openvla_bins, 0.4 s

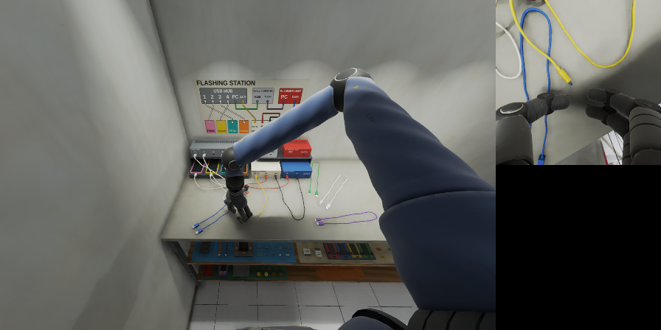R -53 253 840, 0 76 65, 75 43 -51, 25, tips 0 -24 159, 15 23 161, -15 23 161. Base. Camera 758, 0 -76 -65

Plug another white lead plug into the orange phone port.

187 97 122 126 128 125 42 128 128 127 128 128 128 128 128 128 128 128 128
